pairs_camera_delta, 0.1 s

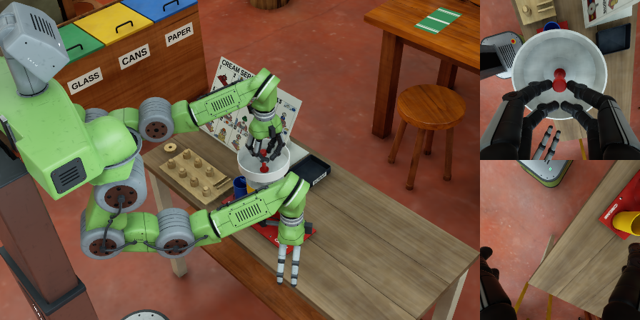R 144 260 1557, 7 73 68, 21 -67 71, 126, tips 18 -100 127, 18 102 129, -18 102 129, -18 -102 128. L 79 -15 1694, 7 73 68, 89 -35 29, 20, tips 18 17 147, 18 -19 147, -18 -8 144, -18 9 144. Base. Camera 2174, -7 -73 -68

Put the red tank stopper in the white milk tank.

R: position x=+0 y=+0 z=+0 rotation rx=+0.0 ry=+0.0 rz=+0.0 thumb thumb_x=+0 thumb_y=-1 thumb_z=-1 index index_x=+0 index_y=+0 index_z=+0 middle middle_x=+0 middle_y=+0 middle_z=+0 ring ring_x=+0 ring_y=+1 ring_z=+0 | L: grip=+3 thumb thumb_x=+0 thumb_y=+2 thumb_z=+0 index index_x=+0 index_y=-1 index_z=+0 middle middle_x=+0 middle_y=-4 middle_z=+1 ring ring_x=+0 ring_y=+4 ring_z=+1 | base forward=+0 left=+0 turn_left=+0.0
